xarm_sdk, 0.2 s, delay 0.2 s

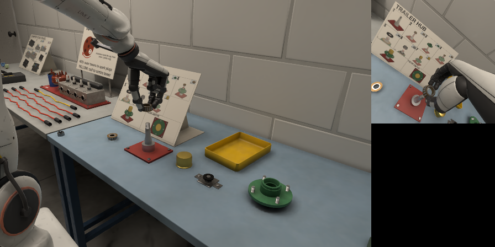R 573 262 187, 0 0 -100, 100 7 0, 32, tips 20 40 176, 34 95 178, 8 92 177, -14 61 80, -31 59 72. Camera 28 -462 492, 66 64 -39, 71 -71 2
arm.set_servo_cartesian([573.4, 262.5, 186.7, 179.9, 0.2, 93.9])
arm.set_gripper_position(197)
arm.move_thumb(20.4, 40.3, 176.4)
arm.move_index(33.6, 94.6, 177.9)
arm.move_middle(8.3, 91.8, 177.4)
arm.move_ring(-14.3, 60.9, 79.6)
arm.move_little(-31.3, 59.4, 72.5)

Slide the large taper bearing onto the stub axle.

arm.set_servo_cartesian([575.2, 258.5, 182.7, 179.9, 0.3, 94.2])
arm.set_gripper_position(106)
arm.move_thumb(22.4, 61.3, 170.4)
arm.move_index(31.7, 82.0, 174.2)
arm.move_middle(8.2, 82.7, 173.7)
arm.move_ring(-14.5, 61.3, 79.3)
arm.move_little(-30.8, 59.4, 72.5)
